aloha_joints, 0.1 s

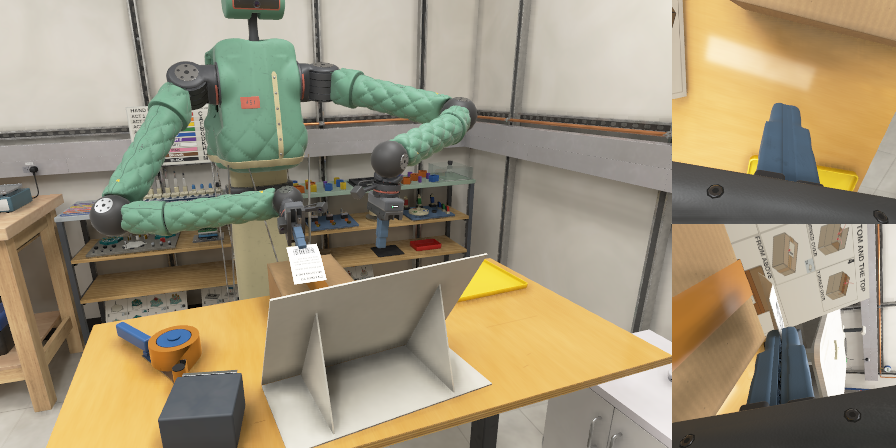R joints 43 31 -75 115 -21 -82 -8, 752 -21 202, 94 -5 -32, 32 -2 95, 0. L joints 74 42 -87 97 80 -78 -35, 801 170 201, 0 -10 -99, -100 0 0, 0. Torso joints 829. Base. Camera 1733 -238 570, -91 29 -30, 31 95 -3
[1.288, 0.735, -1.523, 1.694, 1.397, -1.367, -0.614, 0.00, 0.745, 0.541, -1.308, 2.013, -0.375, -1.437, -0.142, 0.00, 0.829, 0.000, 0.000, 0.000]

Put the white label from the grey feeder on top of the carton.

[1.288, 0.735, -1.523, 1.694, 1.398, -1.367, -0.614, 0.00, 0.730, 0.478, -1.358, 2.027, -0.461, -1.473, -0.152, 0.00, 0.828, 0.000, 0.000, 0.000]
